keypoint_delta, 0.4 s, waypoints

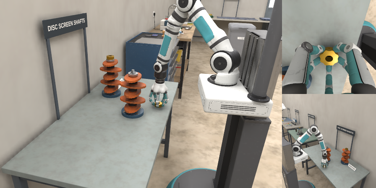R 131 677 1369, 0 100 0, 40 0 -92, 46, tips 0 -31 146, 29 -9 146, 19 25 146, -18 25 146, -29 -9 145. Base. Camera 703, 1 41 91, 100 -2 0

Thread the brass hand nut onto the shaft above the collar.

R500420487492497493484502523t500517492i479507489m486481489r514481488l521506490 B500500500
